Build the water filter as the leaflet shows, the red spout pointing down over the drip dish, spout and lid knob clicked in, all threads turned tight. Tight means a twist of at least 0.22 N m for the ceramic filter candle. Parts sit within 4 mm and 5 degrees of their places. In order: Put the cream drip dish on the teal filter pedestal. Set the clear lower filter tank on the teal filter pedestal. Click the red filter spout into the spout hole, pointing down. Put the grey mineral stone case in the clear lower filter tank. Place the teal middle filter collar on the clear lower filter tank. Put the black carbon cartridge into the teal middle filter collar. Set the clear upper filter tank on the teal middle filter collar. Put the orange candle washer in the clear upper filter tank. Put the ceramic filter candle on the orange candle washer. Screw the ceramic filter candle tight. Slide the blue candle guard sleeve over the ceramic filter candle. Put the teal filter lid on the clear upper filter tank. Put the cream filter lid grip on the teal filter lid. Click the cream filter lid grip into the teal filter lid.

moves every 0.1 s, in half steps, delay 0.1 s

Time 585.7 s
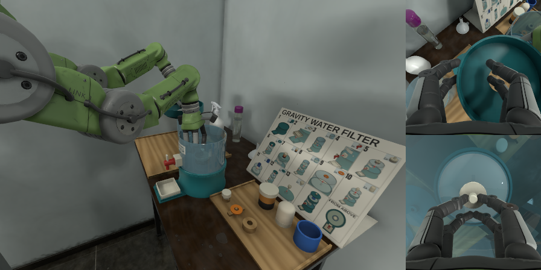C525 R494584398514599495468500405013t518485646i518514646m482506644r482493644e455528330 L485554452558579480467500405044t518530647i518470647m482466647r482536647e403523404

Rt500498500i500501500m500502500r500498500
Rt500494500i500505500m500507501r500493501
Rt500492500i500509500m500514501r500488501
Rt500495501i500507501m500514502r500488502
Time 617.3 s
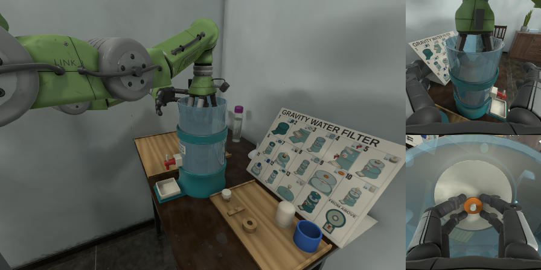C525 R498555397500600500444500417027t519478646i518521646m482522646r482478646e461508330 L480546414571517432431500427126t519592635i518408635m482408635r482592635e392535392

Ri500508501m500505501r500492501
Rt499499501i500506501
R499498498i500503501
Rr500499500
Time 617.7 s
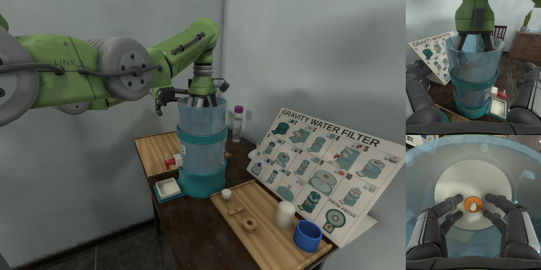C525 R498555397500600500444500417040t518474646i518530646m482527647r482470647e461508330 L480545414571517432431500427126t519592635i518408635m482408635r482592635e392535392

Ri500500501m500501500
R499496498i500499500m500499500r500501500
R498494496i500497500r500504500
R499480498t500506498i500492498m500491498r500508498
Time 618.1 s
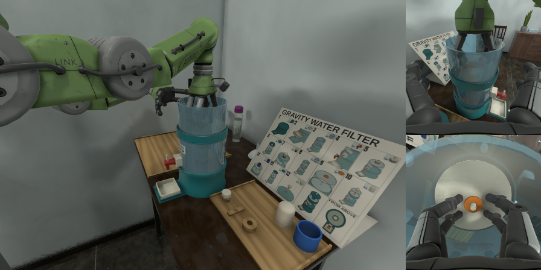C525 R498555397499600500444500417040t518474647i518530647m482528647r482470647e461508331 L480546414571517432431500427126t519592635i518408635m482408635r482592635e392535392

R501460497t500511497i500484496m500484496r500515496
R503440497t500499500i500499500m500501500r500501500
R507424491501500497500
R521416483504504494500
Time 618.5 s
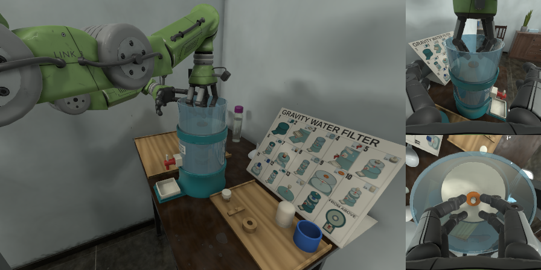C525 R499545397500600501444501417027t518479646i518521645m482520645r482479645e461504331 L480546415571517432431500428126t519592635i518408635m482408635r482592635e392535392

R539420473507506491500r500497501
R556432462510508487500
R569446452511510485500
R574470448508512488500
